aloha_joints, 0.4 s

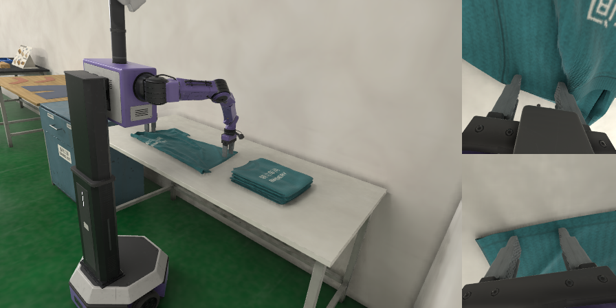R joints 93 21 41 64 -46 -59 -54, 591 -221 25, 0 0 -100, -98 -19 0, 60. L joints 57 68 95 99 -84 -79 -18, 454 359 26, 0 0 -100, -96 -27 0, 55. Torso joints 829. Base. Camera -669 -1258 696, 72 58 -38, 65 -75 9
[0.994, 1.189, 1.664, 1.726, -1.469, -1.384, -0.321, 0.58, 1.622, 0.372, 0.724, 1.109, -0.795, -1.030, -0.949, 0.64, 0.829, 0.000, 0.000, 0.000]

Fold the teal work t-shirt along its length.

[0.986, 1.179, 1.655, 1.713, -1.485, -1.362, -0.326, 0.58, 1.602, 0.362, 0.723, 1.088, -0.797, -1.018, -0.958, 0.64, 0.829, 0.000, 0.000, 0.000]
